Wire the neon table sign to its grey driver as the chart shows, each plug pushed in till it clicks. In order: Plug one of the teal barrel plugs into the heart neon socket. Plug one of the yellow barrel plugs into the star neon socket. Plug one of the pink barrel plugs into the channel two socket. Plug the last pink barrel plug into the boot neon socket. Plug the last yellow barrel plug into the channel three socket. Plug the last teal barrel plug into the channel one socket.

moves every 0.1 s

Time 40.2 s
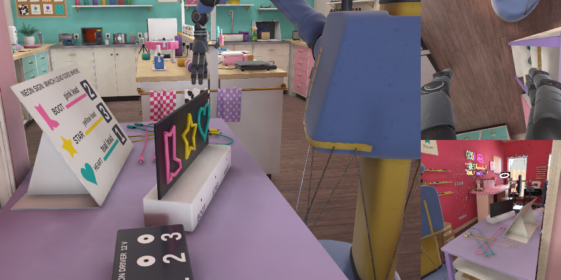C517 R490562704500600500482500402152t500408677i515590678m485590678e568449776

R501499499
B499503503
B495509510
B490518520
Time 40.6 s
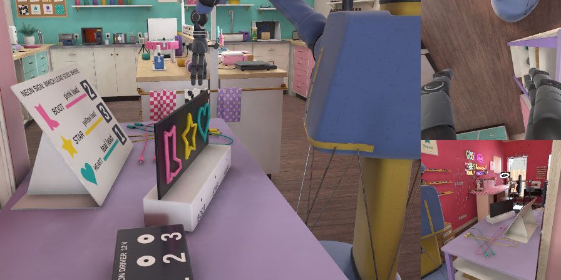C517 R489562699500600499483499401152t500408677i515590678m485590678e566449774

R501497496 B485527531
B480535540
B476543549
B472549556
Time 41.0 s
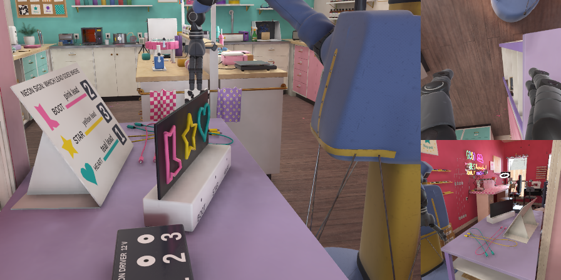C517 R486562663500600499496499400152t500408677i515590678m485590678e555448750

B468554562
B465559568
B465560570
B464561571
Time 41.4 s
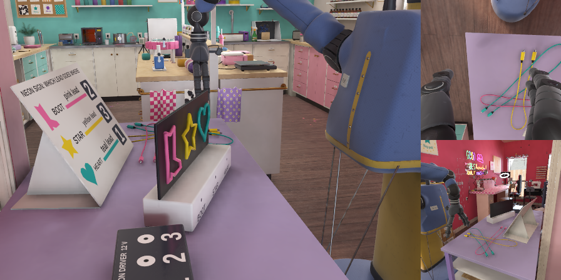C517 R491562607500600499515499401152t500408677i515590678m485590678e542448708

B463561571
B465559567
B468555563
B472550557
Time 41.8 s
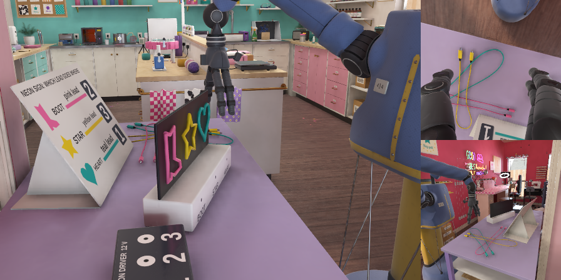C517 R507562555500600500534500406152t500408677i515590678m485590678e537448662

B475544550
B479536542
B484527532
B489520522
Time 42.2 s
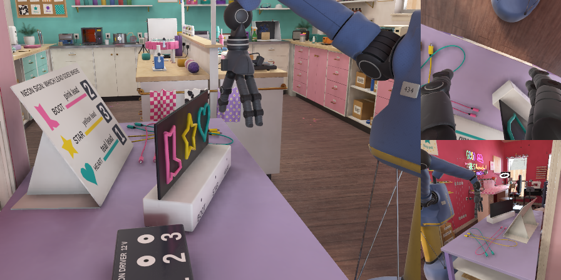C517 R520562526500600500544500410152t500408677i515590678m485590678e539449633

B495510511
hold
hold
hold
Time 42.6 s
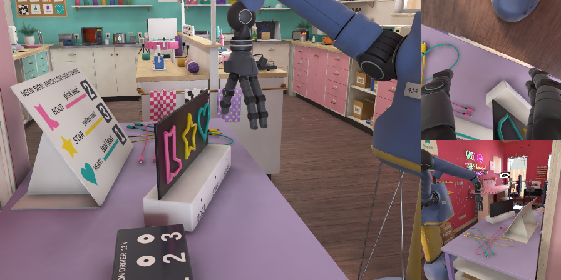C517 R521562523500600499545499411152t500408677i515590678m485590678e539449628

hold
hold
hold
hold
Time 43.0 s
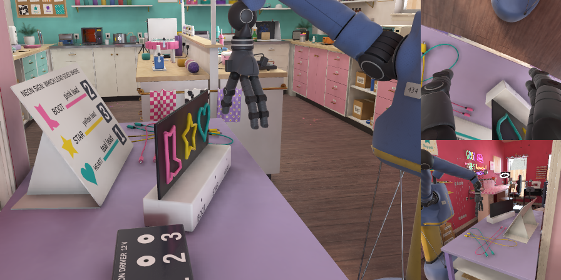C517 R521562523500600500545500411152t500408677i515590678m485590678e539449628

hold
hold
hold
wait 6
R499499502t500506500i500494500m500494500
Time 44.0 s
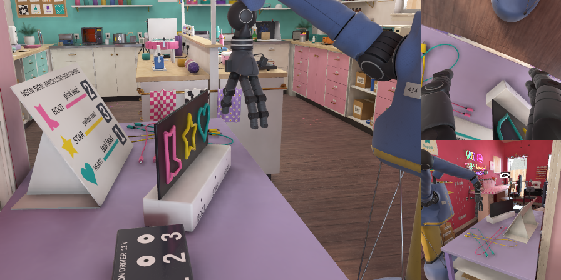C517 R521562523500600499545499411152t500408677i515590678m485590678e539449628

R495500504t500512500i500488500m500488500
R490502509t500511500i500489500m500489500
R485505513499501501500t500509499i500490499m500490499
R481506516498503502500t500507499i500489499m500489499
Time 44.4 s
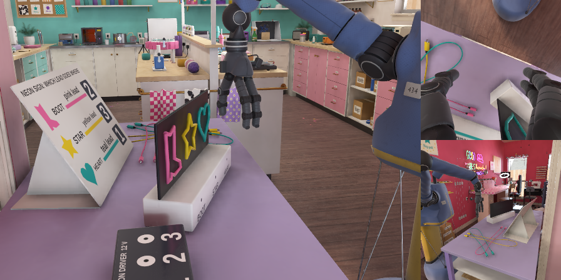C517 R517563527500600499545499410132t500422677i515576678m485576678e539451631

R480507518498504502500t500506500i500489500m500489500e500513520
R479507518498505502500t500506500i500488500m500488500e501512520
R479507517498506502500t500507500i500488500m500487500e500514520
R479506517498507502500t500508500i500488500m500488500e500515521
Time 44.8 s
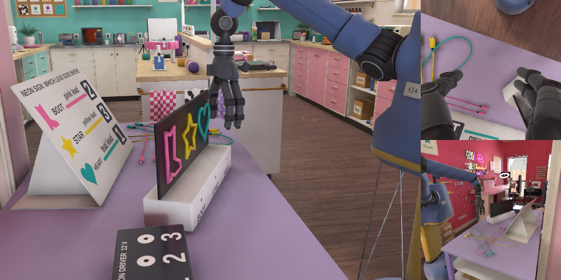C517 R509566533498600496539497408112t500429677i515563678m485563678e539456639

R479507518498508502500t500508500i500488500m500488500e500516521
R480506518497509502500t500509500i500488498m500488497e501516521
R479506518497509502500t500509500i500488493m500488493e501516521
R479506518497508502500t500510500i500488488m500487487e502515519
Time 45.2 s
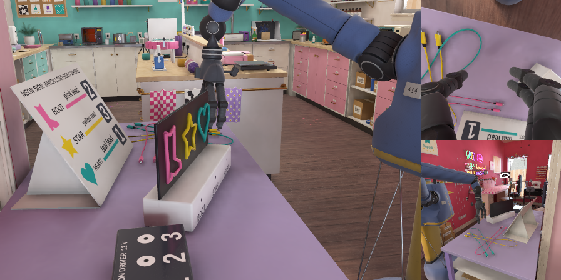C517 R498570541495600492527493404082t500441677i515545675m485545675e539462648

R479506519498509502500t500510500i500487485m500487486
R480503520498509501500t500510498i500489489m500489490
R480501521498509501500t500512490i500490495m500490495
R481500521498509501500t500512485i500491498m500492498
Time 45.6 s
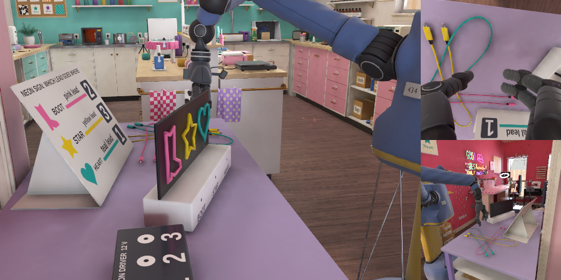C517 R489572550493599489515490402053t500455673i515530661m485530661e541467655

R481500522499509500500t500512485i500489499e504510514
R481499522500509500500t500510491i500495500m500495500e503508511
R481499522500509500500t500507496i500496500m500495500e502508510
R482499521500508500500t500506499i500498500m500495500e502508510
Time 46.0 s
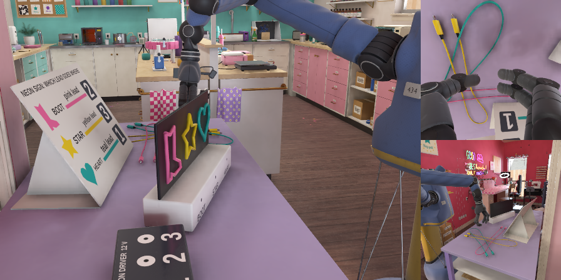C517 R480572559492599488502489401031t500469658i515521660m485522660e542471661

R482499522500508499500t500505500m500497500e502508509
R482499522500509499500t500507501e502508508
R481498522500509500500e502507507
R481498522500509500500t500505500e501507507
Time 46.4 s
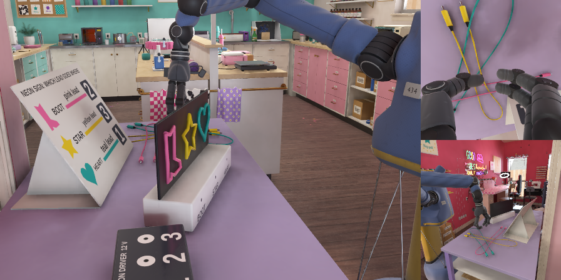C517 R473573567493599488491488401022t500475659i515520660m485520660e543473664

R482498522500509500500t500501499i500498500m500498500e500507506
R482499521500509499500t500502500i500500501m500500501e500507505
R482499522499509499500t500501500m500501500e500507504
R481499522499509500500i500501500m500501500e500506504
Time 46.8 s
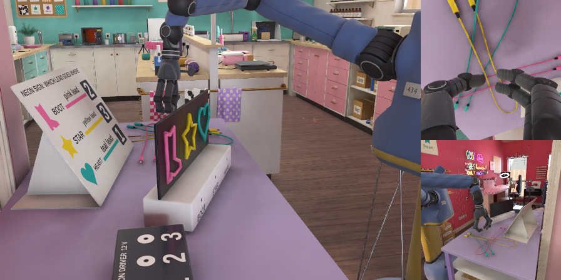C517 R463573578493599488476487404018t500479658i515519660m485519660e544476666

R481498522500509500500
R482499522500509500500
R482500522500508499500
R482501522500508499500
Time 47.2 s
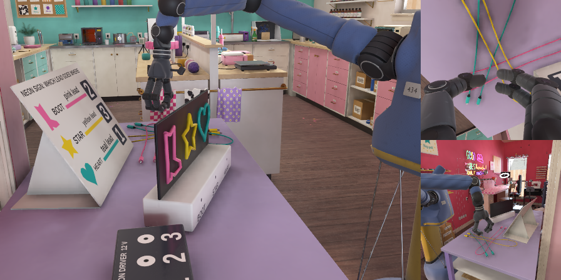C517 R455573587493599488464486408018t500479658i515520660m485520660e544478668

R482501521500509500500
R482501522500509500500e498504499
R482502522500508500500e497503498
R482503521500507500500e495505497
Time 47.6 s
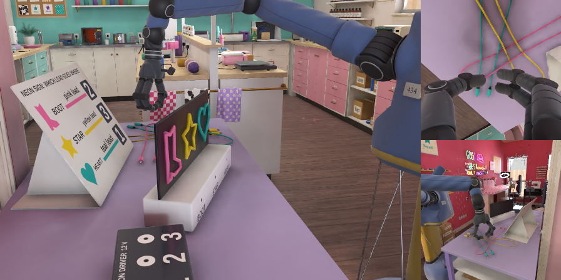C517 R447575596493599488453486413018t500479658i515520660m485520660e543479668

R482505521500507500500e494507497
R482507522500506500500e493510497
R483509521500504500500e492517499
R484512520500502500500e491519499
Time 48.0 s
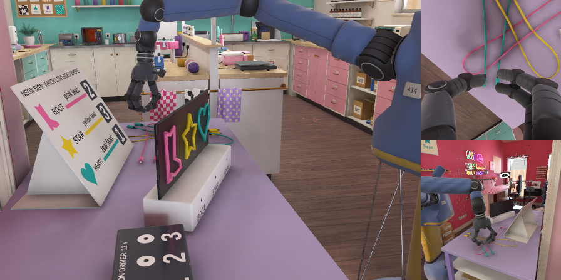C517 R438578605493599488446486417018t500479658i515520660m485520660e541483667

R486515518e492515498
R490516512501501501500e494509497
R495514506
R499511503
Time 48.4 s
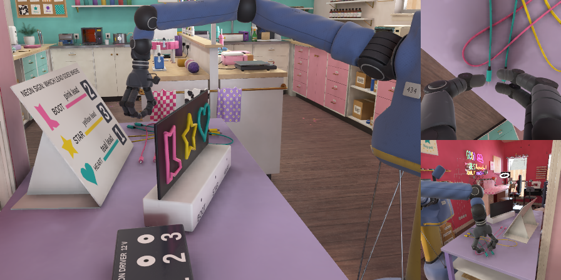C517 R434584611493599488445486418018t500479658i515520660m485520660e539487666

R501506501
R501502500
hold
hold
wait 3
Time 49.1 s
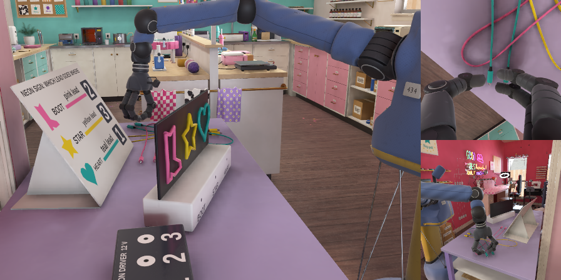C517 R433587611492599489445486418018t500479658i515520660m485520660e538488667

R503497498
R503496498
hold
hold
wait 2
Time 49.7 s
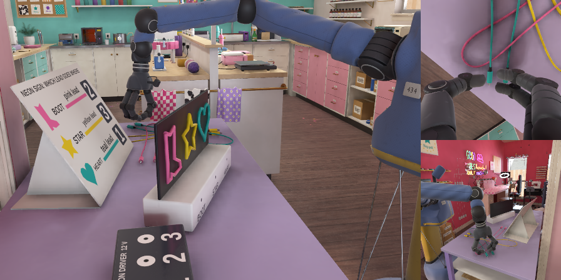C517 R433587611492599489445486418018t500479658i515520660m485520660e539488667

R502500499
R503502498
R503503498499501500500
R502503498e497510501
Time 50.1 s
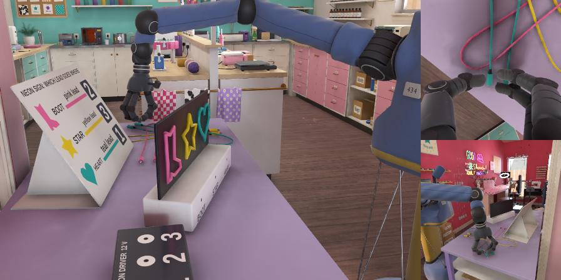C517 R434588611492599488444486418018t500479658i515520660m485520660e539489667

R502503498e496513501
R503504498e496513501
R502503499
R502503499
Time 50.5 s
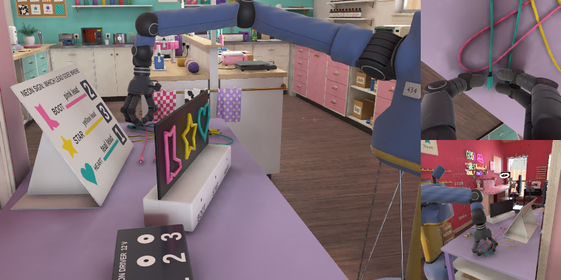C517 R434590610492599488444486418018t500479658i515520660m485520660e538493669

R501502499
R502501500
R501501500
R501501500
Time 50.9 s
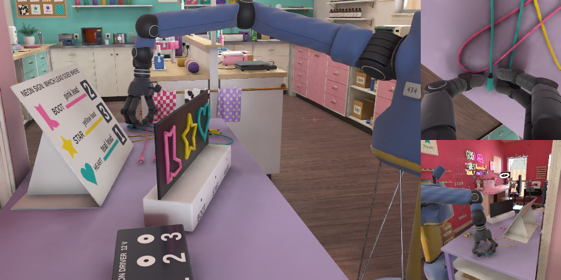C517 R434592610492599488444486418018t500479658i515520660m485520660e538493669

R501501499
R502501499
R502501499
R501498500
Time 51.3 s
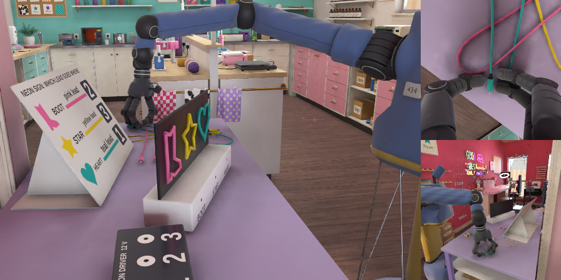C517 R434593610492599488444486418018t500480658i515520660m485519660e538494669

R501498499t500499501
R501498499
hold
hold
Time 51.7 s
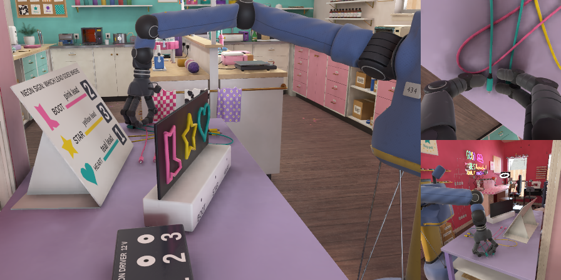C517 R434592610492599488444486418018t500479658i515520660m485520660e538494669

hold
Rt500504501i500496500m500496500
Rt500505500i500495500m500495500
R502499499i500495500m500495500
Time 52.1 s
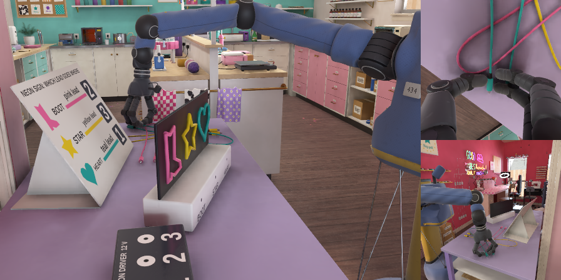C517 R434592610492599488444486418011t500483659i515516660m485516660e538494669

Rt500504500i500495500m500495500
Ri500495500m500495500
Rt500500501i500495500m500499500
Rt500498500i500495500
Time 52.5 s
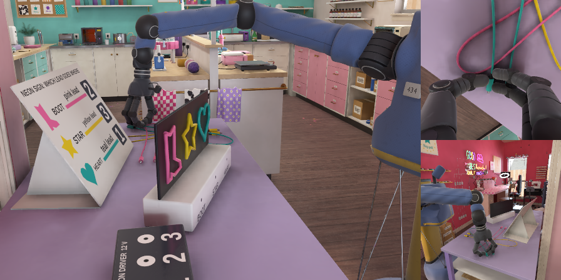C517 R434592610492599488444486418005t500485659i515511660m485513661e538494669

Rt500502499i500498499m500497499
Rt500503498i500498498m500496498
R501500500t500504498
R501499500
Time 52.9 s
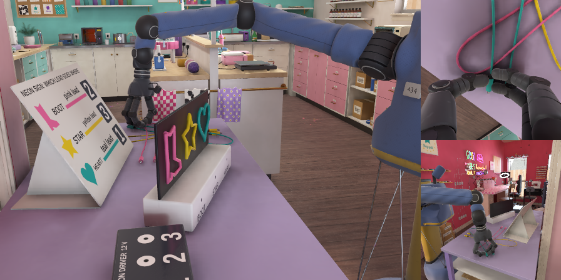C517 R434593610492599488444486418004t500485658i515510660m485512660e538494669

hold
hold
hold
R501500499
